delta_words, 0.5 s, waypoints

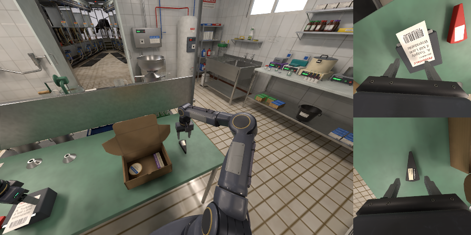R 51 601 569, 0 100 0, -98 0 -21, 64. L -639 589 184, -1 99 11, -100 -2 7, 65. Base. Camera 1544, 0 61 80, 100 0 0

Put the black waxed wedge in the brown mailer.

R right 0 L left 114 down 9 near 55 tipaway 2 ccw 18 tipright 1 B500500500
